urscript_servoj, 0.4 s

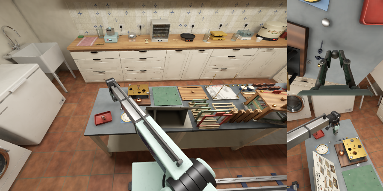R joints -31 83 178 178 0 -83 10, 744 418 72, 0 0 -100, -36 93 0, 23. Torso joints 711. Base. Head -2 48. Camera 34 167 900, 67 -3 -74, -4 -100 0
servoj([-0.5418, 1.4459, 0.178, 0.178, 0.0031, -1.4425, 0.1783])
rq_move(193)
set_torso([0.711])
set_base([0.000, 0.000, 0.0000])
set_head([-0.0431, 0.8313])

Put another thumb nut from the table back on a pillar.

servoj([-0.5113, 1.5213, 0.174, 0.174, -0.0033, -1.5241, -0.8486])
rq_move(255)
